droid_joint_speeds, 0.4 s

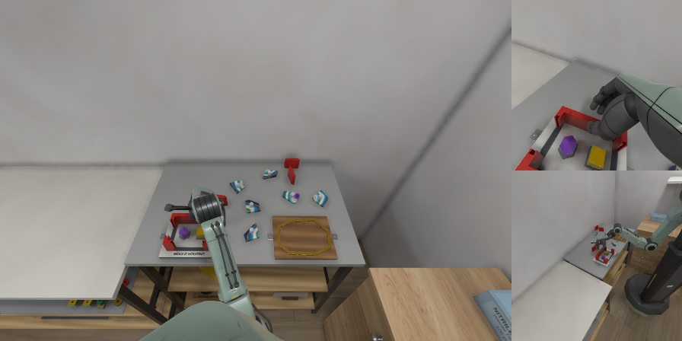R joints -80 14 112 1 -81 32, 146 592 87, -30 24 -92, 57 82 3, 26, tips 19 33 148, 31 77 150, 8 78 150, -14 50 72. Torso joints 645. Base. Head 56 45. Camera 75 67 778, 40 59 -71, 83 -56 0

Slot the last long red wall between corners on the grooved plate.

[0.00, 0.41, -0.28, -0.42, -0.37, -0.12, 0.77, 0.000, 0.003, 0.000, 0.000, 0.000, 0.000, 0.000, 0.000, 0.000, 0.000, -0.002, 0.011, 0.000, 0.000, 0.000, 0.000, 0.00, 0.00]
